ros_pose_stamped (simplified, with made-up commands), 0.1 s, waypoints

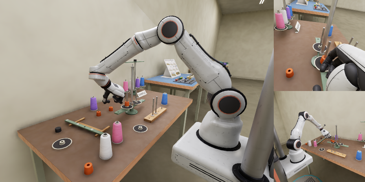R 698 59 121, 39 -13 -91, -29 -96 1, 25, tips 24 34 155, 24 98 157, 9 62 105, -14 58 92, -30 55 85. Base. Camera -11 640 458, 62 -73 -27, -76 -65 3
pose: {position: {x: 0.6979, y: 0.0592, z: 0.1210}, orientation: {x: 0.967, y: -0.143, z: 0.207, w: 0.034}}
gripper: {position: 0.0248}
thumb: {thumb_x: 0.0238, thumb_y: 0.0341, thumb_z: 0.1547}
index: {index_x: 0.0238, index_y: 0.0984, index_z: 0.1566}
middle: {middle_x: 0.0091, middle_y: 0.0621, middle_z: 0.1052}
ring: {ring_x: -0.0140, ring_y: 0.0579, ring_z: 0.0916}
little: {little_x: -0.0301, little_y: 0.0555, little_z: 0.0848}
base: {forward: 0.0000, left: 0.0000, turn_left: 0.000}

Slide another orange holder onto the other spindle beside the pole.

pose: {position: {x: 0.7695, y: 0.0961, z: 0.0755}, orientation: {x: 0.977, y: -0.031, z: 0.212, w: 0.005}}
gripper: {position: 0.0245}
thumb: {thumb_x: 0.0240, thumb_y: 0.0340, thumb_z: 0.1547}
index: {index_x: 0.0238, index_y: 0.0981, index_z: 0.1566}
middle: {middle_x: 0.0092, middle_y: 0.0614, middle_z: 0.1041}
ring: {ring_x: -0.0141, ring_y: 0.0580, ring_z: 0.0927}
little: {little_x: -0.0296, little_y: 0.0558, little_z: 0.0843}
base: {forward: 0.0000, left: -0.0001, turn_left: 0.000}
